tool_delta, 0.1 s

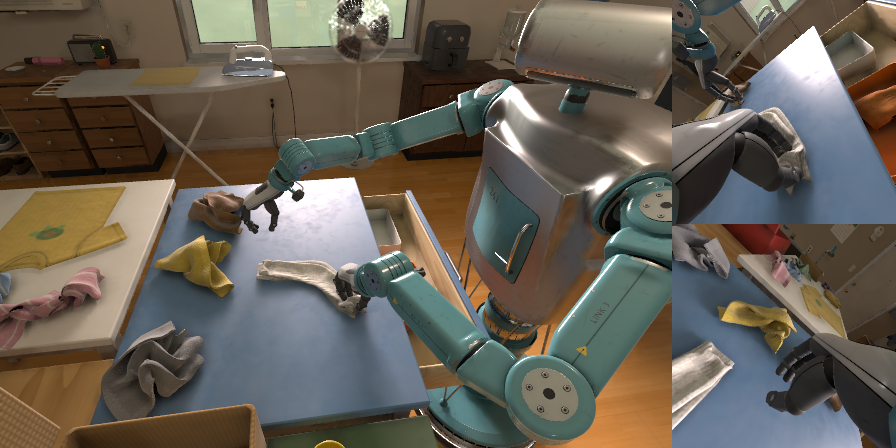R -189 599 726, 2 100 0, -100 2 -6, 26, tips 15 26 124, 21 67 125, 4 67 126. L 45 650 527, -1 100 2, 58 2 -81, 26, tips 15 -26 124, 21 -67 125, 4 -67 125. Base. Camera 785, 0 63 78, 100 -1 0

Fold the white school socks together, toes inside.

R500500500t500500500i500500500m500500500 L500500502500500500501t500500500i500500500m500500500 B500500500
